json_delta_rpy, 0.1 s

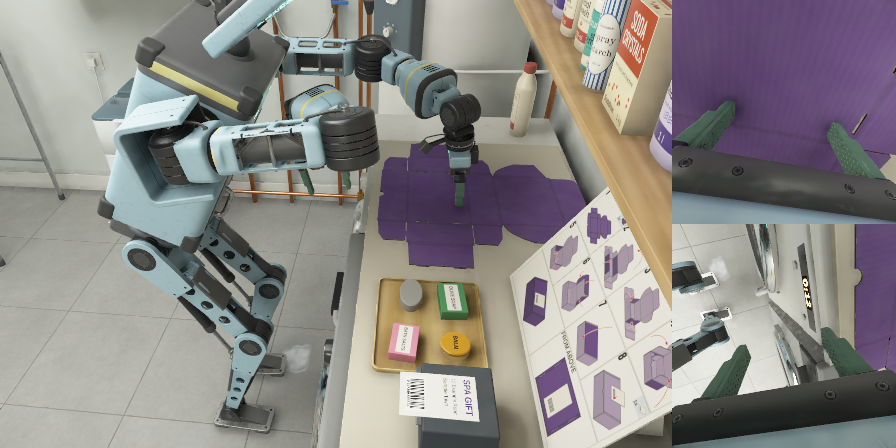R 313 -19 909, 24 0 -97, 97 0 24, 84. L 631 43 879, 9 1 -100, 1 100 2, 110. Base. Camera 473 -1098 1631, -11 79 -61, 99 11 -3

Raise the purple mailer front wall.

{"left": {"position": {"x": -2.1, "y": 0.2, "z": -2.0}, "rotation": {"roll": 0.1, "pitch": 0.8, "yaw": -0.1}}}
